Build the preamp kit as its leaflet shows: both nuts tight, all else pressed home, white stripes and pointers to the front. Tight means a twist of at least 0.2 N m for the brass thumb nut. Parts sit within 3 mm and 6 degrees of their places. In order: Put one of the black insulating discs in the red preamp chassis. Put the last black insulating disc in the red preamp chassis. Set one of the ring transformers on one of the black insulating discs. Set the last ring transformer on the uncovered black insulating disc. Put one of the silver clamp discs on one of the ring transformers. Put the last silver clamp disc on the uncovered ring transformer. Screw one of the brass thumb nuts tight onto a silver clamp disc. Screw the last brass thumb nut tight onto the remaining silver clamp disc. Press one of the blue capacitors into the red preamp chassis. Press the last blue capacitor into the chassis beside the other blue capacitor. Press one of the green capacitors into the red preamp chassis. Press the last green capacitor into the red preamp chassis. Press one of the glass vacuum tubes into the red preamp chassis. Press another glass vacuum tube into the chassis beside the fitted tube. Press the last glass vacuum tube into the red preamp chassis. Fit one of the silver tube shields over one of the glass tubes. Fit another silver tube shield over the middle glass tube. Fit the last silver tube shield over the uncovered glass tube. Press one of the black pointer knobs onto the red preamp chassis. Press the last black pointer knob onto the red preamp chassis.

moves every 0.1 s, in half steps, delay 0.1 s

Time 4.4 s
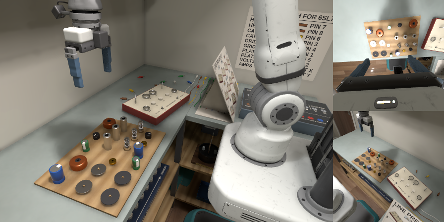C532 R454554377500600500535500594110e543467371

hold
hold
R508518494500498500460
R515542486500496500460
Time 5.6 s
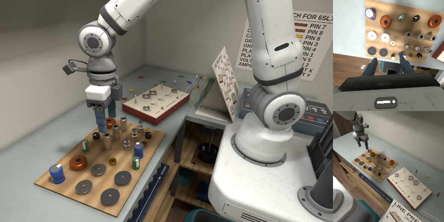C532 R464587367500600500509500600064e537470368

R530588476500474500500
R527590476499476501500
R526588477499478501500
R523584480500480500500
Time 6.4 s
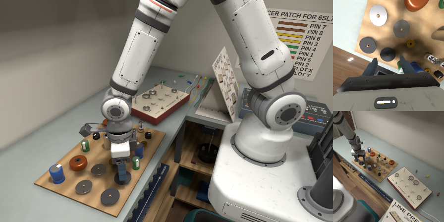C532 R473621358500600500480500598064e518481362

R500500500
hold
R500502500
R499516499
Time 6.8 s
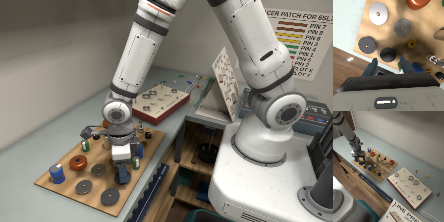C532 R474622358500600500479500598064e517482362

R497530497
R499532499
R500524500499500501500
hold
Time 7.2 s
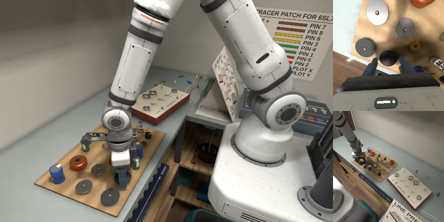C532 R473628358500600500479500598064e514485362

R500502500
hold
R500500500500500500481
hold
hold
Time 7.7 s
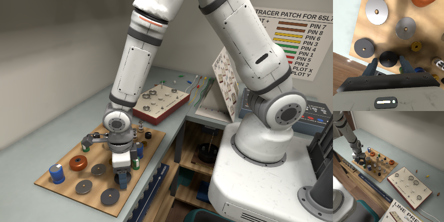C532 R473629358500600500479500598062e512486362

hold
hold
hold
hold
R500500500500500500490
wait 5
R500474503
R502448513
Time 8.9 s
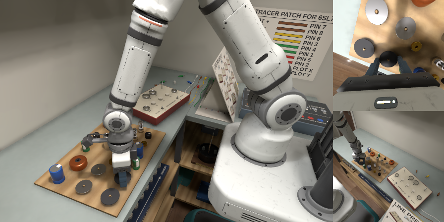C532 R473629358500600500479500598053e512486362

R508430539
R512430565
R514440586
R518454597
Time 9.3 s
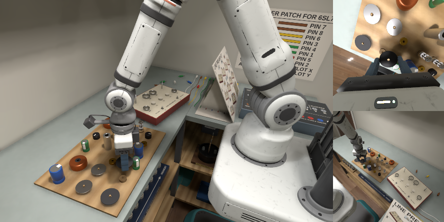C532 R474616366499600499479500598053e523478367

R518464602
R518472605501498499500
R520478607
R518480608
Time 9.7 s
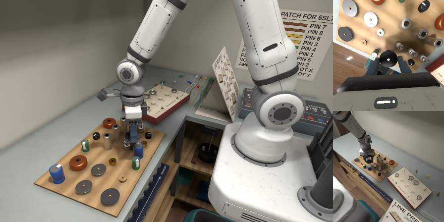C532 R479607388500600499479501598053e532473378

R518484608
R518486608
R518490608
R518492608
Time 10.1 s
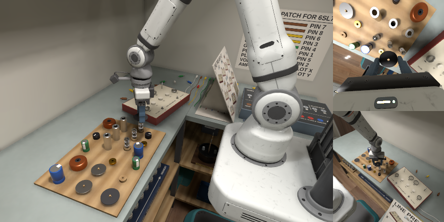C532 R483603411500600499478501598053e536472388

R517494610
R519494611
R519496611
R517498610
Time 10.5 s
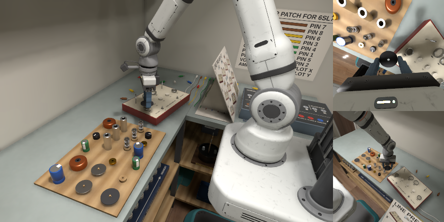C532 R487601435500600499478501598053e538474398

R517498610500498500500
R520500609
R520502609
R517502610503500500500
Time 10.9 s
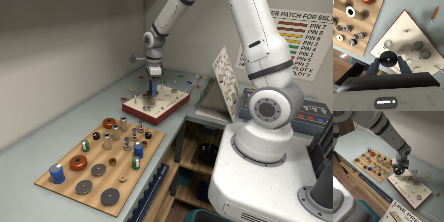C532 R492601459500600499477501597053e539479410

R517504610
R518506608
R518508608
R518508608
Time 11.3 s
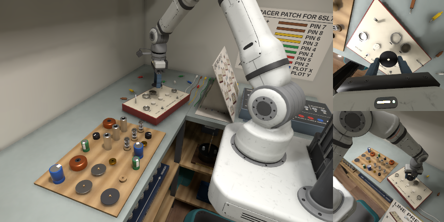C532 R496602482500600499477501597053e539486423

R518512608
R518516602
R513518579
R508518553
